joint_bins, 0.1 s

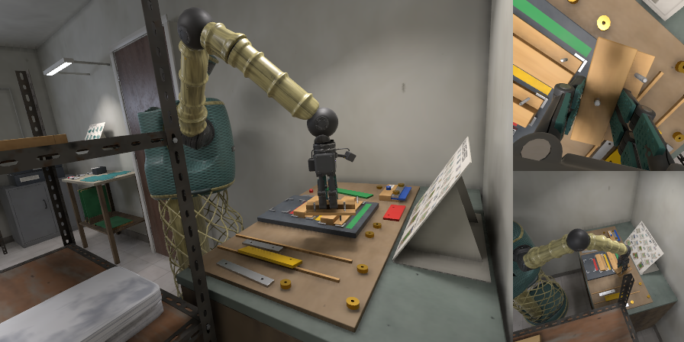R joints 152 41 -16 100 -39 -44 3, 634 -639 139, 1 -1 -100, -17 -98 0, 45. Torso joints 675. Camera 562 -1425 404, -17 97 -19, 98 15 -12

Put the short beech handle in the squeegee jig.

133 125 128 142 121 132 118 79 128
